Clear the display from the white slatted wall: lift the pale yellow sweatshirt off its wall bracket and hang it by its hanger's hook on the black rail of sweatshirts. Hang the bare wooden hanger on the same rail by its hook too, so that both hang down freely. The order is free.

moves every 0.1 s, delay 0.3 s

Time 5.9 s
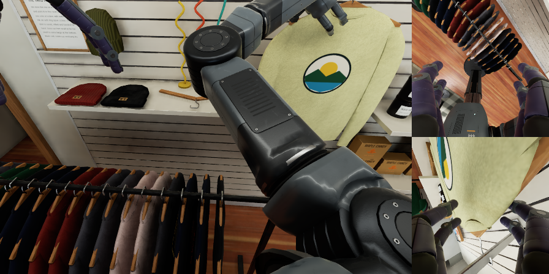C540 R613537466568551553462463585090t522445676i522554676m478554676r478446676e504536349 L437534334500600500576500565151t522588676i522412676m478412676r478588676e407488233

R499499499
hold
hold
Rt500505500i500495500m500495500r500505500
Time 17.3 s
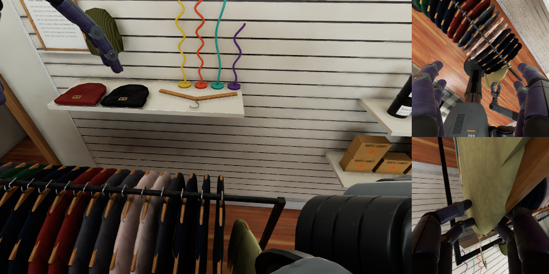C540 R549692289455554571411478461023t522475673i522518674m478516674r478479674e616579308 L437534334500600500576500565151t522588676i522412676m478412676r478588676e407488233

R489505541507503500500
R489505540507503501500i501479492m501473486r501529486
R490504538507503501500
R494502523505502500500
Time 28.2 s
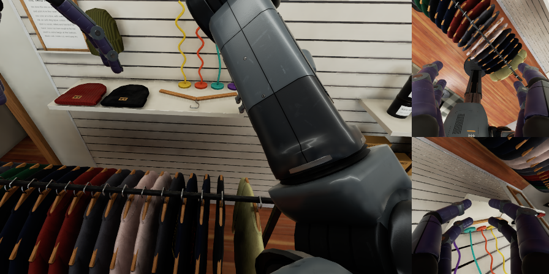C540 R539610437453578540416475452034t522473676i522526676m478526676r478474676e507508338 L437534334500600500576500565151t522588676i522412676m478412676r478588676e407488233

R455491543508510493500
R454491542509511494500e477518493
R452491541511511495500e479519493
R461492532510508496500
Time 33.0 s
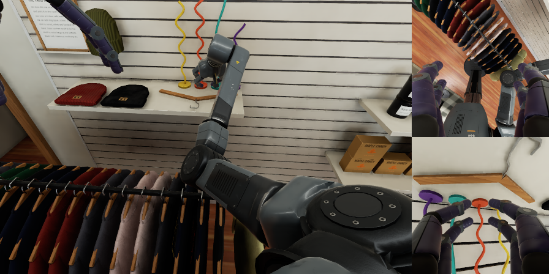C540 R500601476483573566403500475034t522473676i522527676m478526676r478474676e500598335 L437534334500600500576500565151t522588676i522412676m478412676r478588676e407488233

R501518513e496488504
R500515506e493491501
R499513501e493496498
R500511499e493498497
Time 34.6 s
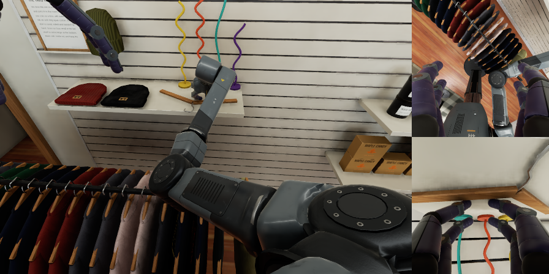C540 R498617471500572569400499501033t522473676i522525676m478526676r478474676e481596321 L437534334500600500576500565151t522588676i522412676m478412676r478588676e407488233

R490504481499510500500i500502500e501515486
R489504483499510500500e502514487
R489504483499510500500t500500499e503513489
R488503483499510500500e503512490
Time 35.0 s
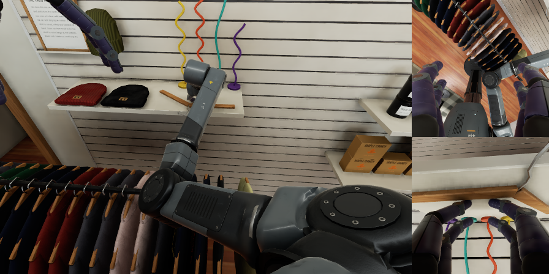C540 R495617462511572568401500515033t522474677i522527676m478526676r478474676e479601313 L437534334500600500576500565151t522588676i522412676m478412676r478588676e407488234

R487503483499510500500e504511492
R486502483499510500500i500501500e505510495
R488498486499509500500e507508499
R491492490499507500500e509506504
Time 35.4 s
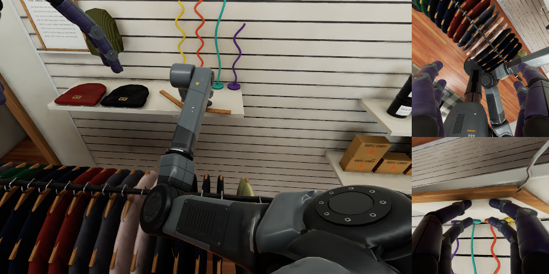C540 R491617455521572566405500530034t522474676i522527676m478526676r478474676e480606309 L437534334500600500576500565151t522588676i522412676m478412676r478588676e407488233

R496481496i500499500e513505512
R500475498499500498500i500499500e517505516
R504481492499495490500e515511506
R507491484499490482500e515519492
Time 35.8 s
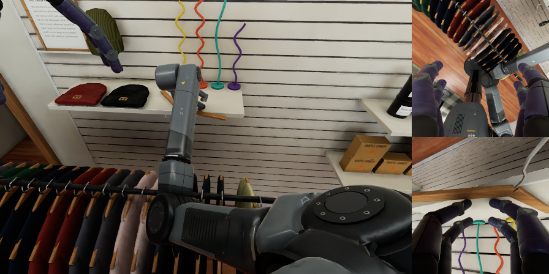C540 R487615449528573563409500541035t522474676i522528676m478526676r478474676e483609309 L437534334500600500576500565151t522588676i522412676m478412676r478588676e407488233

R508499480500488478500e525528489
R508502478500488477500e531530487
R508506478499488477500e529528483
R509506479499488477500e526525480
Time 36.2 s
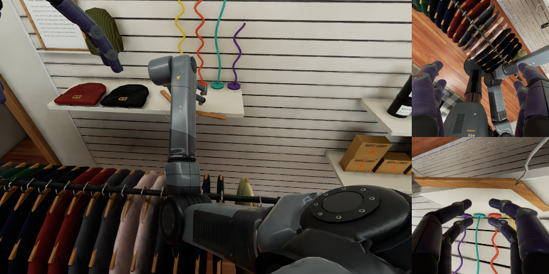C540 R489607444535567565407518532034t522474676i522527676m478526676r478474676e492618309 L437534334500600500576500565151t522588676i522412676m478412676r478588676e407488233

R509506479500488477500e527524479
R508505478500489478500e529522479
R509505478499489477500
R509505478499488477500e528518474
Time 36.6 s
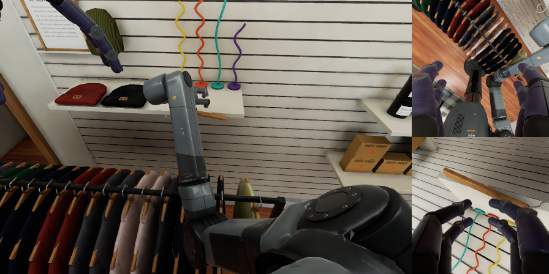C540 R493609435544553572415550514034t522474676i522527676m478526676r478474676e505629301 L437534334500600500576500565151t522588676i522412676m478412676r478588676e407488233

R509505478500488477500e529516472
R510505479500489477500e536514475
R510505479500489477500e542512478
R510505479500488478500e545510478
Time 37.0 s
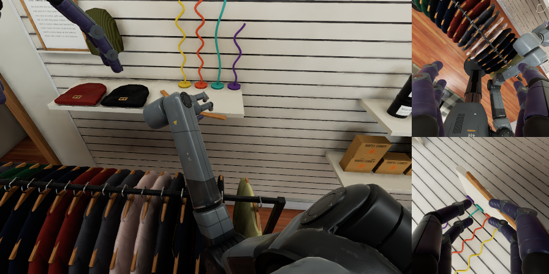C540 R497611426545539580436576500034t522474676i522527676m478526676r478474676e518638289 L437534334500600500576500565151t522588676i522412676m478412676r478588676e407488233

R511505479499488478500e547507479
R511506480499489478500e548502481
R511513490500490481500
R512520502500492485500
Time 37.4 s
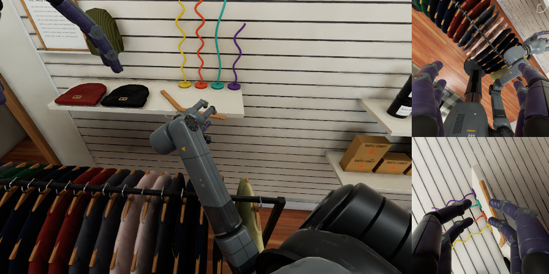C540 R501612416541524588467594490034t522474676i522527676m478526676r478474676e538642280 L437534334500600500576500565151t522588676i522412676m478412676r478588676e407488233

R512524516500496491500
R510524523
R505515517
R501505505
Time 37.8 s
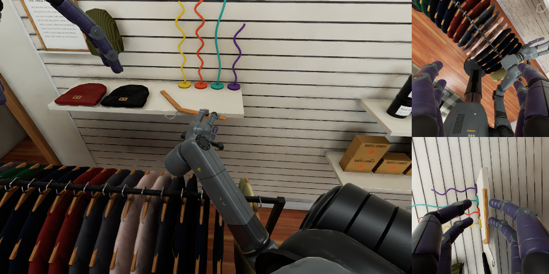C540 R505619414533514593494599487034t522474676i522527676m478526676r478474676e553641276 L437534334500600500576500565151t522588676i522412676m478412676r478588676e407488234

hold
hold
hold
hold
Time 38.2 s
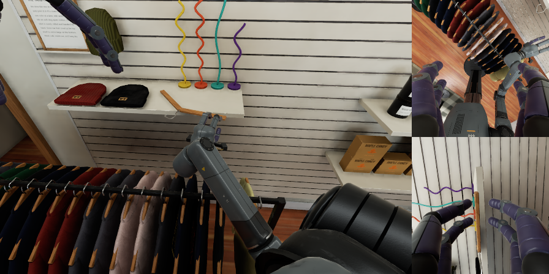C540 R508624419533514593495599487034t522474676i522527676m478526676r478474676e554641277 L437534333500600500576500565151t522588676i522412676m478412676r478588676e407488233

R499500502
hold
hold
hold
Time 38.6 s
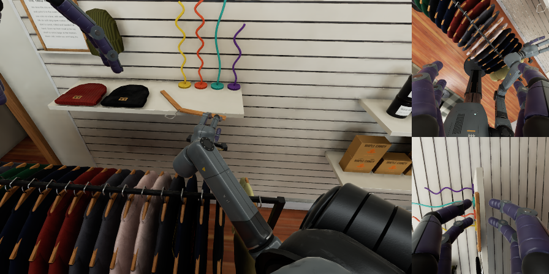C540 R507624420533514593495599487034t522474676i522527676m478526676r478474676e553641278 L437534334500600500576500565151t522588676i522412676m478412676r478588676e407488233

hold
hold
R495499508500502500500
R491498517500503500500e484501519
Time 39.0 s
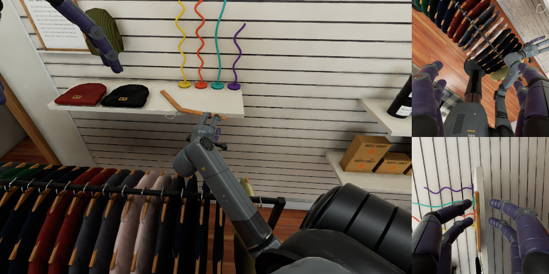C540 R507624420533514593495599487034t522474676i522527676m478526676r478474676e553641278 L437534334500600500576500565151t522588676i522412676m478412676r478588676e407488233

R495498519500503500500e489499519
R502500517e495498514
R506500516
R507499514
